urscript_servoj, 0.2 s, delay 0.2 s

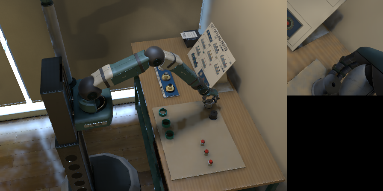R joints -6 64 77 2 0, 742 88 54, 0 0 -100, 99 11 0, 35, tips 16 20 124, 24 70 125, 6 70 125. Torso joints 677. Base. Camera 120 -1072 1434, 13 68 -72, 98 -20 -1
servoj([-0.1071, 1.1186, 1.3422, 0.0355, -0.0022])
rq_move(162)
set_thumb([0.016, 0.020, 0.124])
set_index([0.024, 0.070, 0.125])
set_middle([0.006, 0.070, 0.125])
set_torso([0.677])
set_base([0.000, 0.000, 0.0000])

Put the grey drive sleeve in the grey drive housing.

servoj([-0.1680, 0.9675, 1.4798, 0.0475, 0.0014])
rq_move(201)
set_thumb([0.016, 0.033, 0.122])
set_index([0.023, 0.062, 0.124])
set_middle([0.006, 0.062, 0.123])
